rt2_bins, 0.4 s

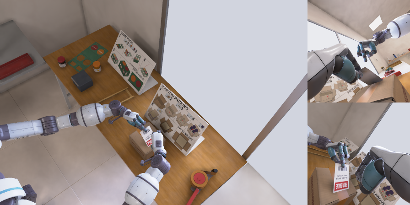R 914 -299 228, 34 40 -85, 54 66 52, 0, tips 30 55 100, 26 59 154, 8 54 93. L 914 -192 183, 26 -87 -43, -13 41 -90, 0, tips 22 -48 152, 25 -63 155, 9 -56 79. Base. Camera 369 -836 1828, 37 39 -84, 78 -63 5

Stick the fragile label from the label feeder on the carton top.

0 134 136 108 128 127 129 255 128 128 128 128 128 128 128 128 128 127 137 105 128 128 128 254 128 128 128 128 128 128 128 128 128 128 128 128
